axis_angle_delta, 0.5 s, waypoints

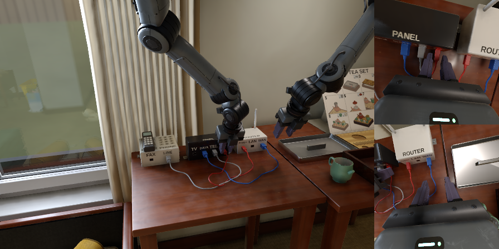R 310 -222 129, 50 0 -87, 1 -100 0, 40. L 385 -31 52, 45 0 -90, 1 -100 0, 23. Base. Camera -493 269 545, 91 -16 -39, -19 -98 -4

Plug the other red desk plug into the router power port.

right position: 0.0 0.0 0.0
left position: -5.5 2.9 6.4; rotation: 0.05 -1.00 -0.03 1.9; gripper: 4.1
